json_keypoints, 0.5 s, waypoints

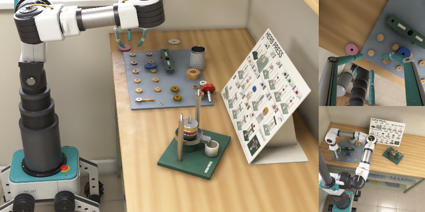R 398 99 76, 0 -1 -100, 0 -100 1, 61, tips 0 -37 199, 32 19 200, -32 19 200. Base. Camera 272 -1814 1025, 11 83 -55, 99 -12 2
{"arm": {"points": [397.7, 99.8, 195.8, 397.5, 139.5, 75.5, 397.7, 58.1, 76.1], "thumb": [0.0, -37.1, 199.3], "index": [32.1, 18.6, 199.9], "middle": [-32.1, 18.5, 199.6]}, "base": [0.0, 0.0, 0.000]}

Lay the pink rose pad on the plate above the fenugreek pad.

{"arm": {"points": [378.1, 183.3, 168.4, 378.2, 224.1, 48.3, 378.4, 142.3, 48.4], "thumb": [0.0, -37.3, 199.3], "index": [31.6, 18.3, 199.9], "middle": [-32.6, 19.1, 199.7]}, "base": [0.0, 0.1, 0.000]}
